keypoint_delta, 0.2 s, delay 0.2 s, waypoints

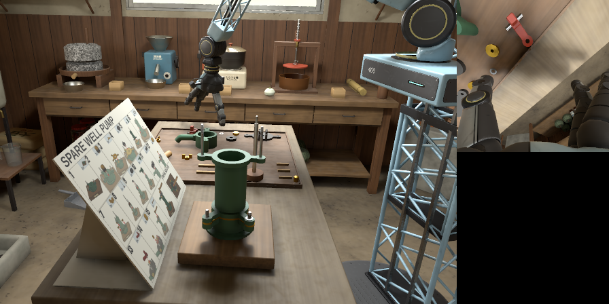R -72 442 1520, -6 99 8, -61 -10 78, 152, tips 0 -92 176, 30 125 156, 0 90 178, -30 125 157. Base. Camera 1392, 1 37 93, 100 -2 0

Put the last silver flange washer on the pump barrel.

R499511498499500499499500499t500500500i500499501m500500500r500500500 B499500500
